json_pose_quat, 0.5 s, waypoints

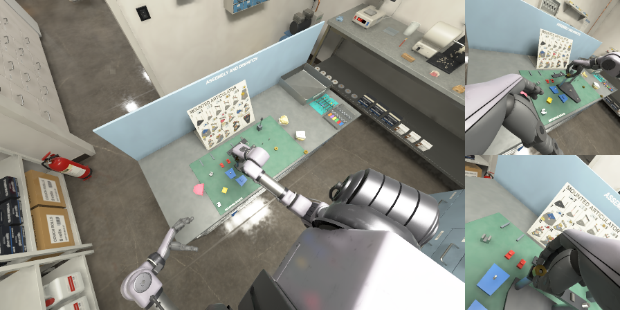R 405 -316 148, 3 1 -100, 99 -13 3, 18, tips 14 30 124, 22 63 125, 5 64 126, -12 43 56, -28 40 51. L 298 94 244, -50 -67 -55, -86 47 21, 96, tips 15 12 123, 26 -105 124, 5 -106 125, -16 -106 122, -40 -102 103. Base. Head -48 66. Camera 200 -44 962, 27 -30 -91, -74 -67 0
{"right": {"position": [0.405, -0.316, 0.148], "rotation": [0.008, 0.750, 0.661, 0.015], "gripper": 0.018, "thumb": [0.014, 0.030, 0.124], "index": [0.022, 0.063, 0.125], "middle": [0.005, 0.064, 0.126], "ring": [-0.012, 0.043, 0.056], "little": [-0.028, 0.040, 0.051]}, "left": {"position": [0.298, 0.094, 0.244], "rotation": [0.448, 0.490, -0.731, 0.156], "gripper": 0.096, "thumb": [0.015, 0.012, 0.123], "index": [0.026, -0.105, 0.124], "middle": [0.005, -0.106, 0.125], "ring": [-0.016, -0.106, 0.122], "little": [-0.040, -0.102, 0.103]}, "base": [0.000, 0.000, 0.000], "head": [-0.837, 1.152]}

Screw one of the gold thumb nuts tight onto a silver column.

{"right": {"position": [0.405, -0.316, 0.146], "rotation": [0.018, 0.877, 0.481, 0.008], "gripper": 0.003, "thumb": [0.017, 0.045, 0.119], "index": [0.021, 0.056, 0.123], "middle": [0.005, 0.055, 0.122], "little": [-0.027, 0.039, 0.052]}, "left": {"position": [0.297, 0.094, 0.244], "rotation": [0.447, 0.493, -0.729, 0.158]}}
